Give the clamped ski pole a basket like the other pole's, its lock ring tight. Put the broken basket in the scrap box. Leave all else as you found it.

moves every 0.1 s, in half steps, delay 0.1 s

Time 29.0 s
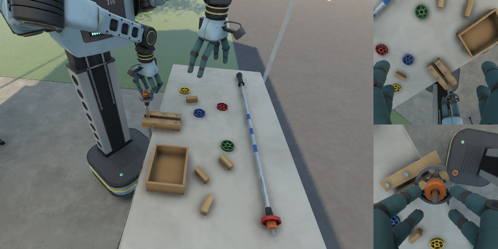C544 R468617418500600500429500570035t518475631i519526631m481525631r481475631e422528366 L521570390500600500433500425112t519566631i519434631m481434631r481566631e508526465

R508500486500610500500
R504500492500564500500
hold
hold
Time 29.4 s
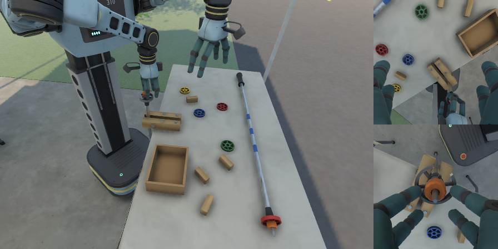C544 R469617416500600500469500595035t518475631i519526631m481525631r481475631e422526367 L521570390500600500433500425112t519566631i519434631m481434631r481566631e508526465

hold
hold
Rt500506500i500494500m500494500r500506500
R496498501500498500500t500512500i500488500m500488500r500512500
R496498501500494500500t500512500m500488500r500512500
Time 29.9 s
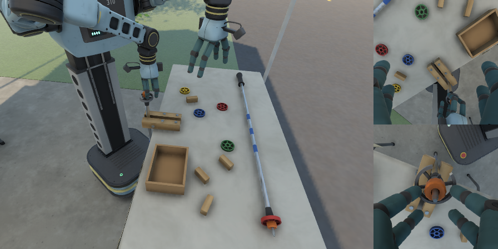C544 R469617416500600500470500595033t518476631i519525631m481525631r481476631e422526367 L521570390500600500433500425112t519566631i519434631m481434631r481566631e508526465

R497498503500488500500t500502499i500497499m500497499r500503499
R496500506500474500500t500511494i500483492m500486493r500515493
R493500509500452500500t500521489i500468482m500473484r500527484
R490500512500416500500t500526486i500462476m500468478r500532478
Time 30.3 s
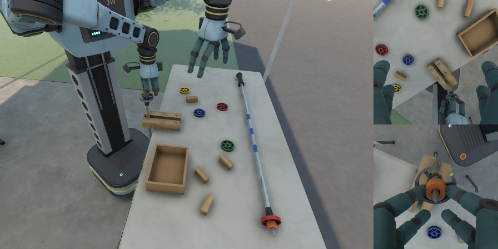C544 R469617416500600500462500592021t518481631i519519631m481511628r481490628e422527367 L521570390500600500433500425112t519566631i519434631m481434631r481566631e508526465

R485498516500384500500t500520491i500470484m500484490r500516490
R480498516500360500500
R477498513500350500500t500522489i500467481m500482488r500518488
R474498510500346500500t501524488i500464478m500478486r500521485
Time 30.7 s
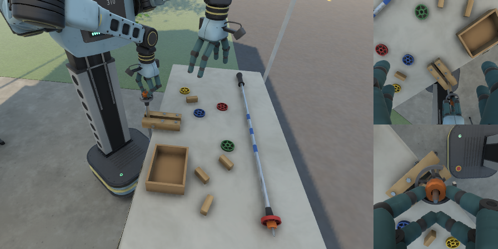C544 R467617418500600500422500562020t518482630i519518630m481505625r481495626e423529366 L521570390500600500433500425112t519566631i519434631m481434631r481566631e508526465

R474498503500344500500e487508483
R473496497500344500500t500524488
R474496493500344500500
R476498488500344500500
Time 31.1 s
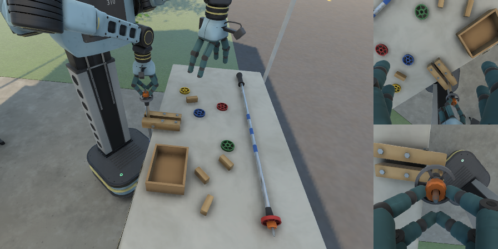C544 R464617419500600500402500483019t519482630i519518630m481505626r481495626e421531364 L521570390500600500434500425112t519566631i519434631m481434631r481566631e508526465

R479498484500342500500
R484498480500342500500
R490498478500342500500e480510480
R493496477500342500500e480506482
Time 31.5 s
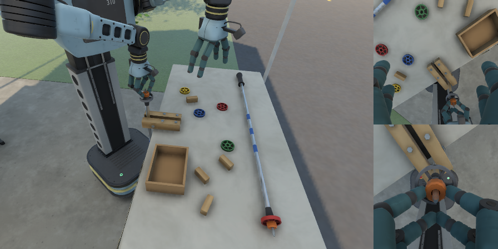C544 R460617417499600500448500414019t518482630i519518630m481505626r481495626e418533361 L521570390500600500433500425112t519566631i519434631m481434631r481566631e508526465

R500498477500344500500e480504482
R504498477500344500500
R509498479500344500500
R515496482500342500500
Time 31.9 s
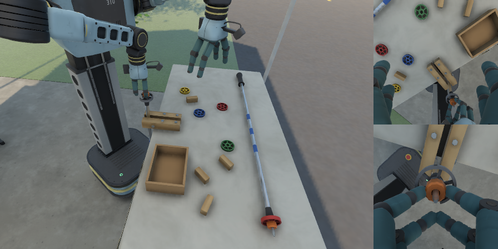C544 R460617413499600500540500408019t518482630i519518630m481505626r481495626e415535358 L521570390500600500433500425112t519566631i519434631m481434631r481566631e508526465

R518496485500342500500
R522496490500342500500e501510497
R522494496500342500500e504508500
R524494502500342500500e510508505
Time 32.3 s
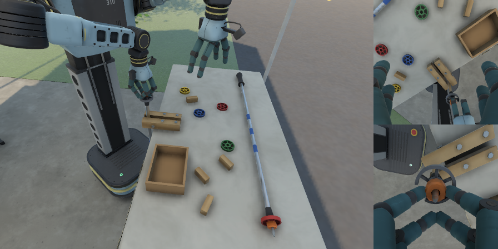C544 R462617410500600500592500460019t518482630i519518630m481505626r481495626e415537357 L521570389500600500433500425112t519566631i519434631m481434631r481566631e508526465

R523494504500352500500e510508505
R517494504500390500500
hold
R501498504
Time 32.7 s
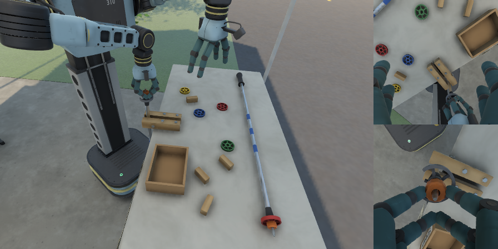C544 R466616410500600500593500538019t518482630i519518630m481505626r481495626e416538358 L521570389500600500433500425112t519566631i519434631m481434631r481566631e508526465

hold
Rt500518492i500470484m500485491r500515491
Rt500512496i500478490m500493497r500507497
R498498501t500508498i500485494m500499500r500501500 Lt500494500i500506500m500506500r500494500
